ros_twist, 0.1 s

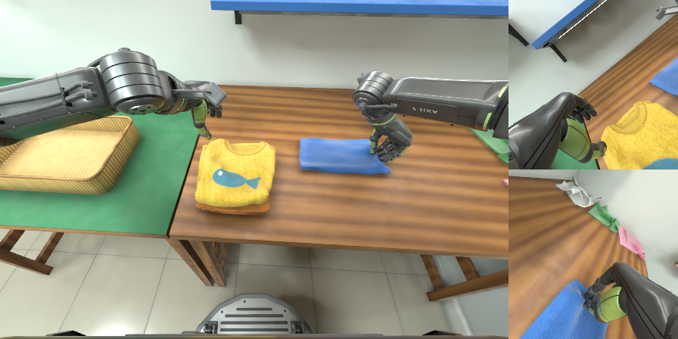R 528 -360 30, 0 0 -100, -5 -100 0, 1, tips 15 34 124, 21 49 125, 8 49 125, -13 47 122, -28 48 109. L 492 96 162, 16 -12 -98, -96 22 -18, 49, tips 15 -15 124, 21 -79 126, 4 -80 125, -12 -80 122, -28 -82 109. Base. Head 0 52. Camera 98 -1 488, 62 0 -78, 0 -100 0

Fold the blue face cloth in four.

right_twist: {linear: {x: -0.001, y: 0.003, z: -0.009}, angular: {x: 0.00, y: 0.00, z: 0.00}}
right_gripper: {position: 0.001}
right_thumb: {thumb_x: 0.000, thumb_y: 0.000, thumb_z: 0.000}
right_index: {index_x: 0.000, index_y: 0.000, index_z: 0.000}
right_middle: {middle_x: 0.000, middle_y: 0.000, middle_z: 0.000}
right_ring: {ring_x: 0.000, ring_y: 0.000, ring_z: 0.000}
right_little: {little_x: 0.000, little_y: 0.000, little_z: 0.000}
left_twist: {linear: {x: 0.000, y: 0.000, z: 0.000}, angular: {x: 0.00, y: 0.00, z: 0.00}}
left_gripper: {position: 0.049}
left_thumb: {thumb_x: 0.000, thumb_y: 0.000, thumb_z: 0.000}
left_index: {index_x: 0.000, index_y: 0.000, index_z: 0.000}
left_middle: {middle_x: 0.000, middle_y: 0.000, middle_z: 0.000}
left_ring: {ring_x: 0.000, ring_y: 0.000, ring_z: 0.000}
left_little: {little_x: 0.000, little_y: 0.000, little_z: 0.000}
cmd_vel: {linear: {x: 0.000, y: 0.000}, angular: {z: 0.00}}
head: {pan: 0.00, tilt: 0.00}
